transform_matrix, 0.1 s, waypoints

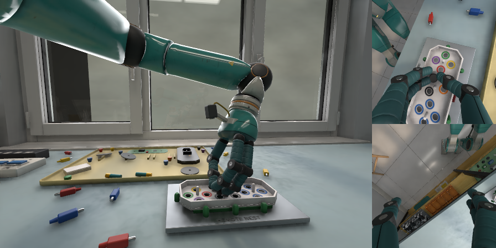R 347 -270 237, 0 0 -100, 0 100 0, 126, tips 0 -75 146, 12 74 147, -12 74 147. L 418 152 44, -47 15 -87, 55 82 -16, 8, tips 0 13 145, 12 -11 146, -12 -13 147. Base. Head 34 6. Camera 163 52 183, 82 56 -10, 56 -83 0
right matrix: -1.000 0.000 0.002 0.347 0.000 1.000 -0.001 -0.270 -0.002 -0.001 -1.000 0.237; gripper: 0.126; thumb: 0.000 -0.075 0.146; index: 0.012 0.074 0.147; middle: -0.012 0.074 0.147
left matrix: -0.691 0.551 -0.468 0.418 0.554 0.820 0.148 0.152 0.465 -0.157 -0.871 0.044; gripper: 0.008; thumb: 0.000 0.013 0.145; index: 0.012 -0.011 0.146; middle: -0.012 -0.013 0.147
base: 0.000 0.000 0.000
head: 0.598 0.099

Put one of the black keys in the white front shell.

left matrix: -0.691 0.551 -0.467 0.418 0.554 0.819 0.147 0.151 0.464 -0.157 -0.872 0.039; gripper: 0.004; thumb: 0.000 0.010 0.144; middle: -0.012 -0.010 0.145
head: 0.592 0.102
